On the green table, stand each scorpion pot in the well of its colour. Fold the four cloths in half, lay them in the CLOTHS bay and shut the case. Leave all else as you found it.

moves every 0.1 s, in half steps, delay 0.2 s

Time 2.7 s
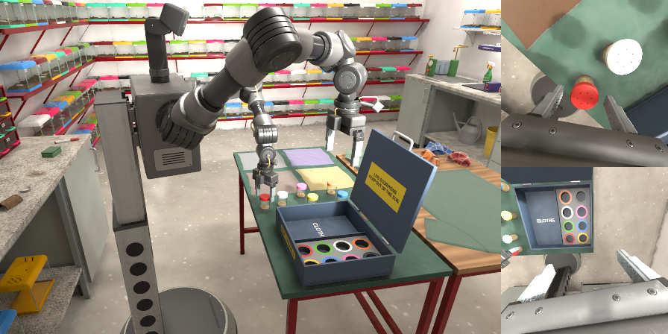C525 R562594466500600500536500407110e510514431 L514689570500600500571500430072e498577612

hold
hold
hold
L500500502500500500493
hold
hold
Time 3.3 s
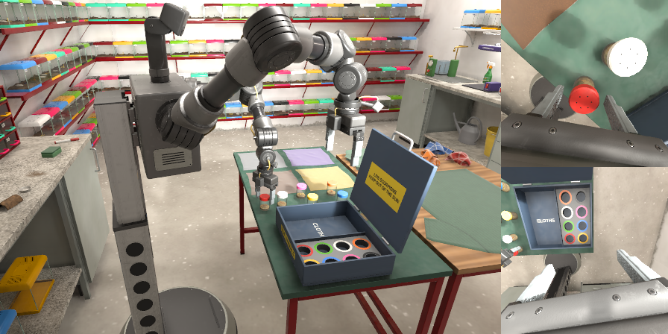C525 R562594466500600500536500407110e510514431 L514690569500600500571500430072e498578612

L500500500500500500493
hold
L500500500500500500493
hold
L500500500500500500493
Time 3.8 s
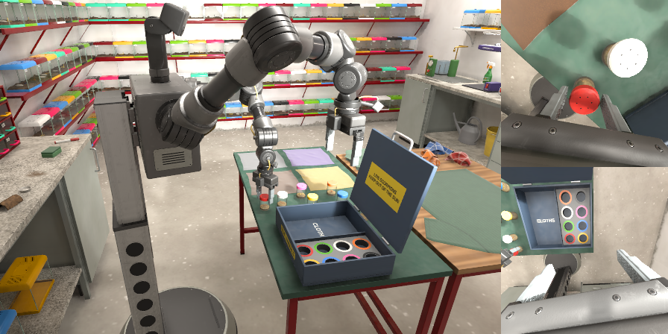C525 R562594466500600500536500407110e510514431 L514690570500600500571500430052e498578612

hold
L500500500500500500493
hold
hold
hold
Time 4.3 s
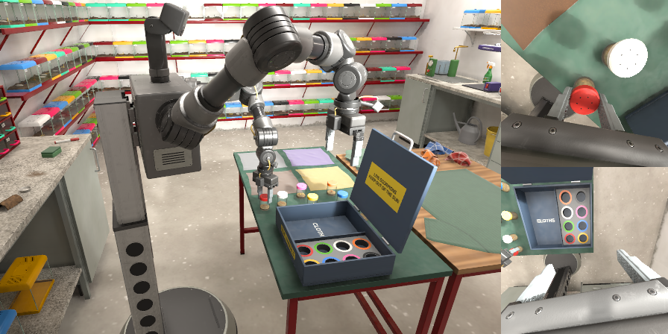C525 R562594466500600500536500407110e510514431 L514690570500600500571500430044e498578612

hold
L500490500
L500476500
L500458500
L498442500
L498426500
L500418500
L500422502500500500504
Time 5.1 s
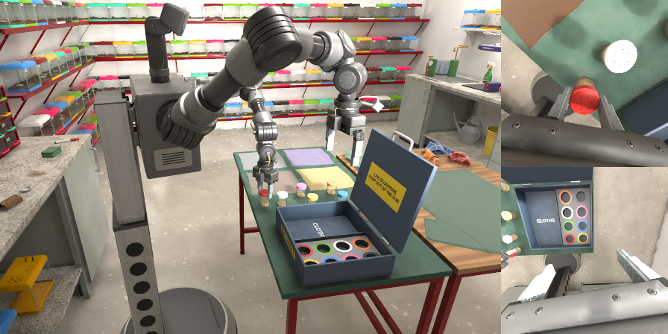C525 R562594466500600500536500407110e510514431 L514681569500600500571500430045e497569613

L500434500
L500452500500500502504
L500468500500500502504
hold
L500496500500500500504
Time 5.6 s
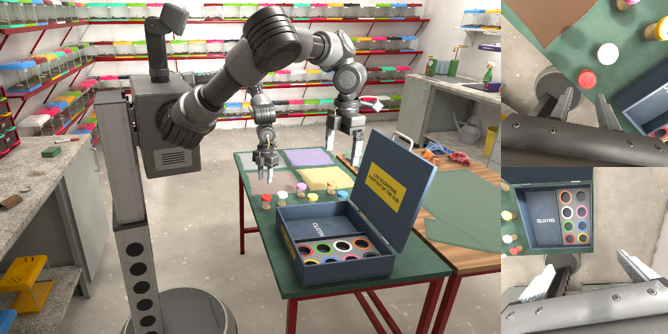C525 R562594466500600500536500407110e510514431 L514664569500600500571500430039e495557616

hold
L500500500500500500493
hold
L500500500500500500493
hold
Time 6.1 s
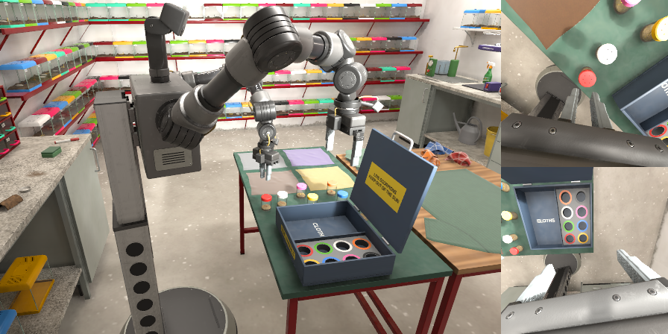C525 R562594466500600500536500407110e510514431 L514663570500600500571500430020e495557616

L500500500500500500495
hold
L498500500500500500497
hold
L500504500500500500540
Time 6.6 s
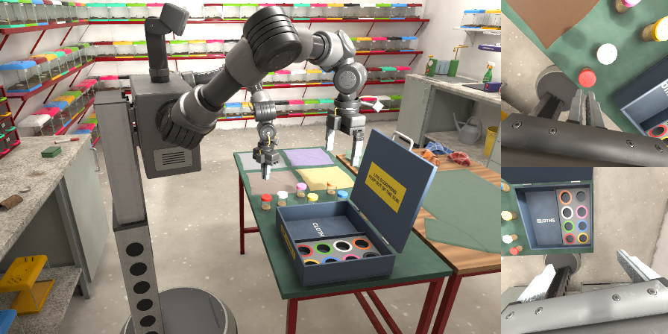C525 R562594466500600500536500407110e510514431 L514663569500600500571500430000e495557616

L502512500500500500540
L502524500500500500540
L502532499500500500540
L504538499500500500540
L504540499500500500540
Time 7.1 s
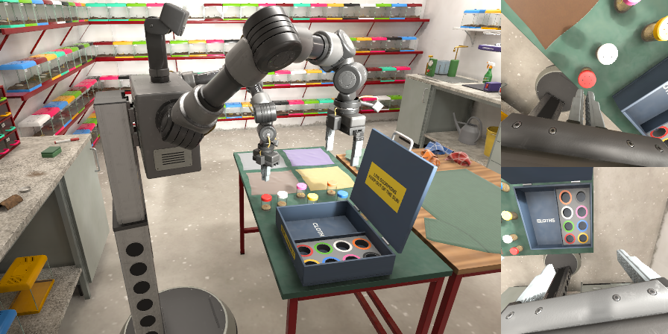C525 R562594466500600500536500407110e510514431 L514666569500600500571500430020e496560615

L502540499500500500530
L502540499
L502540499
L500540498
L500538498
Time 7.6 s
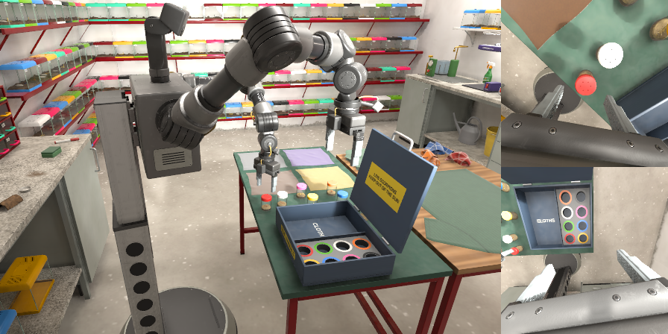C525 R562594466500600500536500407110e510514431 L515676569499600500571501430072e497569613

L500538500
L502538500
L500540500
L500538500
L500532500
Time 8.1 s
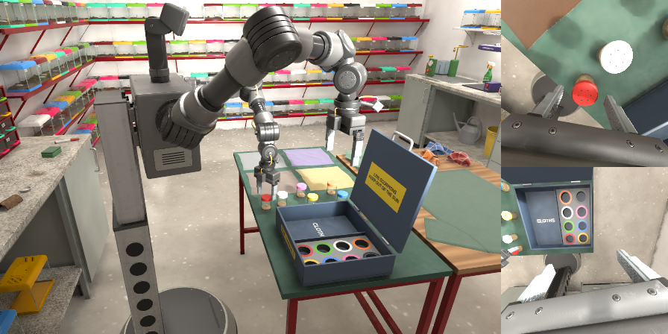C525 R562594466500600500536500407110e510514431 L515686569499600500571501430072e498577611

L500522500e497524505
hold
L500502502
hold
hold
